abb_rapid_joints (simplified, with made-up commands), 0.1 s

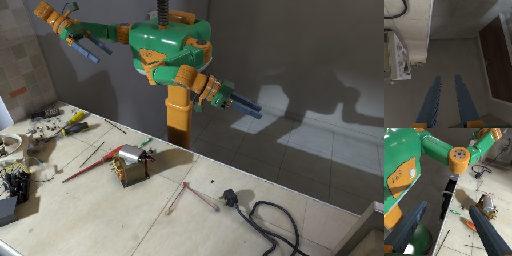R joints 93 64 -61 97 -34 90 -55, 301 -105 315, -17 82 -54, 97 23 6, 80. L joints 82 -24 66 92 49 61 -136, 311 472 279, -30 87 -38, -95 -30 7, 24. Torso joints 856. Camera 930 549 681, -71 -32 -63, -45 89 5
T_ROB_R: MoveAbsJ [93.3,64.2,-60.8,96.6,-33.6,90.2,-55.4], v10, fine, tool0;
T_ROB_R: g_MoveTo 80.0;
T_ROB_L: MoveAbsJ [82.5,-24.2,65.8,91.9,49.4,61.2,-136.5], v10, fine, tool0;
T_ROB_L: g_MoveTo 23.8;
Set_torso [856.5];

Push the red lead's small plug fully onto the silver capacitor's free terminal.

T_ROB_R: MoveAbsJ [93.1,64.3,-60.8,96.7,-33.5,90.1,-55.6], v10, fine, tool0;
T_ROB_L: MoveAbsJ [68.5,-23.7,58.5,90.8,49.1,57.0,-137.0], v600, fine, tool0;
Set_torso [857.4];
